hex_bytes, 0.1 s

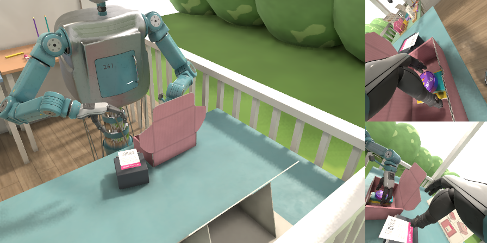R -268 624 943, 46 87 17, 88 -47 4, 80, tips 15 -1 125, 21 94 126, 4 94 126. L -110 824 1123, 1 100 0, 53 -1 85, 90, tips 15 5 125, 21 -100 126, 4 -99 126. Base. Camera 1628, -1 55 84, 100 2 0

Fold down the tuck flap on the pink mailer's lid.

7C18B97F97428377EE2A080080080080080080080080080080B8048108007FE81A003800800800800800800800800800800800800
